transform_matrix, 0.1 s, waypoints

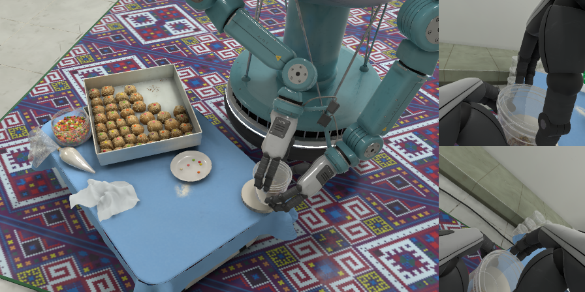R 435 -13 94, 2 -1 -100, 97 -26 2, 83, tips 15 -2 125, 21 96 125, 5 97 125. L 435 -4 40, -3 -78 -62, -100 3 0, 67, tips 14 -6 125, 21 -89 125, 4 -87 125. Camera 1102 39 851, -67 -18 -72, -28 96 2
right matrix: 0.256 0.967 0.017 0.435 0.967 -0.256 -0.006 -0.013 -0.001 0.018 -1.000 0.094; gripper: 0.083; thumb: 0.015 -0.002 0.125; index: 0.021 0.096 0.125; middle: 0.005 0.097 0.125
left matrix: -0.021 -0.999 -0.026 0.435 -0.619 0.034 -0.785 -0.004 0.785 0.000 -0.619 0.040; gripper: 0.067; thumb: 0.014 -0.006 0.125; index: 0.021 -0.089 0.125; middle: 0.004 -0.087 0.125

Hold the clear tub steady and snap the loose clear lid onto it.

right matrix: 0.255 0.967 0.019 0.435 0.967 -0.255 0.002 -0.013 0.007 0.018 -1.000 0.094; gripper: 0.068; thumb: 0.014 0.005 0.126; index: 0.021 0.092 0.126; middle: 0.004 0.094 0.125
left matrix: -0.023 -0.999 -0.023 0.435 -0.626 0.032 -0.779 -0.003 0.779 -0.004 -0.627 0.040; gripper: 0.053; thumb: 0.014 -0.015 0.125; index: 0.021 -0.080 0.125; middle: 0.004 -0.086 0.125
